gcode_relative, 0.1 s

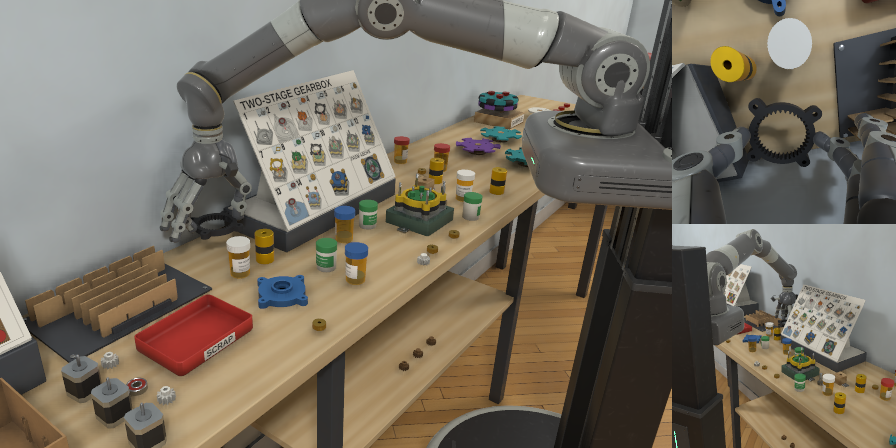R 787 -9 87, 1 0 -100, 71 70 1, 85, tips 0 -58 176, 30 100 174, 0 50 178, -30 97 175. Base. Camera 363 1117 647, 13 -89 -44, -99 -15 1

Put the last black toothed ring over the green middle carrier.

G91 G1 X0.0 Y0.6 Z22.8 A0.0 B0.0 C0.0 S70.2
